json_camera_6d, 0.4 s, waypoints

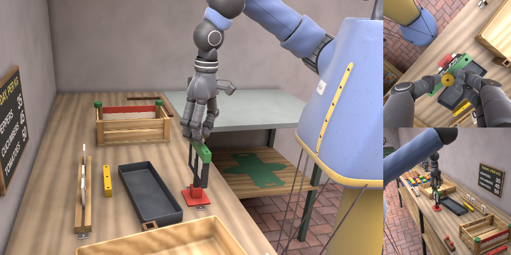R 26 18 886, -6 93 37, -54 28 -79, 28, tips 0 -26 176, 15 26 178, -15 23 177. Base. Camera 560, 6 -92 -38
{"arm": {"position": [0.026, 0.018, 0.886], "rotation": [0.838, 0.251, -0.484, -0.542, 0.285, -0.791], "gripper": 0.028, "thumb": [0.000, -0.026, 0.176], "index": [0.015, 0.026, 0.178], "middle": [-0.015, 0.023, 0.177]}, "base": [0.000, 0.000, 0.000]}

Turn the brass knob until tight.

{"arm": {"position": [0.024, 0.017, 0.887], "rotation": [0.978, -0.023, 0.209, 0.202, 0.379, -0.903], "gripper": 0.033, "thumb": [0.000, -0.028, 0.176], "index": [0.015, 0.028, 0.178], "middle": [-0.015, 0.027, 0.178]}, "base": [0.000, 0.000, 0.000]}
